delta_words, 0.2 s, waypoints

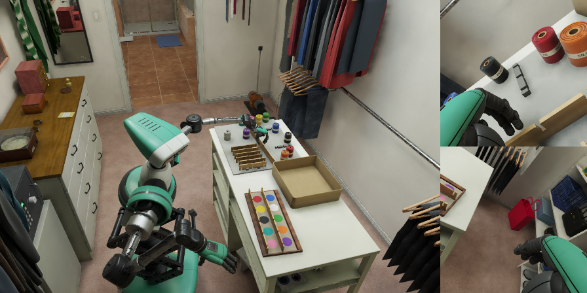R -10 1009 645, 0 100 0, 100 0 -2, 96, tips 15 -12 123, 21 106 124, 4 106 125, -13 107 122, -28 104 102. L 280 1233 1692, 5 100 1, -95 5 -31, 20, tips 15 -29 125, 24 -64 125, 6 -64 126, -10 -40 66, -21 -39 60. Base. Camera 1293, 0 60 80, 100 0 0

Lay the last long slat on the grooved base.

R right 0 L down 7 cw 1 close 11t500494500i500504500m500506500r500500499l500499499 B500500500
